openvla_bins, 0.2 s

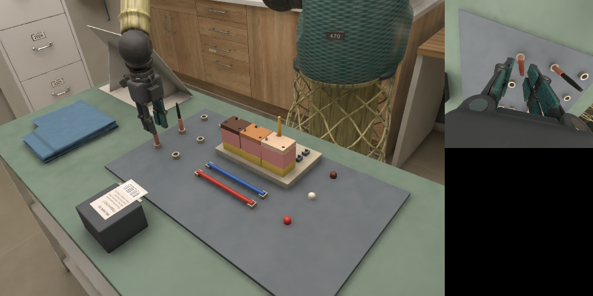R -199 -73 1021, 11 81 58, 69 -48 54, 29. Base. Camera 618, -10 -81 -58

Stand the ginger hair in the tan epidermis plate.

128 128 128 128 128 128 0 128 128 128
